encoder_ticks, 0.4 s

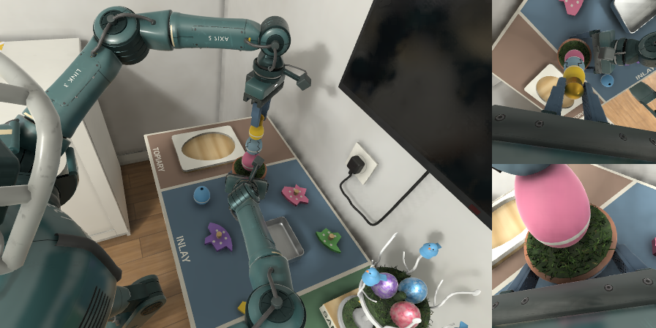R joints 84 -5 -108 69 -131 25 51, 550 224 28, 47 67 -58, 81 -58 0, 94. L joints 126 28 -120 64 -58 94 149, 555 232 256, 0 1 -100, -86 -50 0, 26. Torso joints 263. Base. Camera 227 -232 689, 38 57 -73, 89 -45 11
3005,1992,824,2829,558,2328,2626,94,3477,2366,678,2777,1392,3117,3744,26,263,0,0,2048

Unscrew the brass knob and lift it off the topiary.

3005,1992,824,2828,557,2327,2625,85,3477,2366,679,2775,1392,3118,3743,37,263,0,0,2048
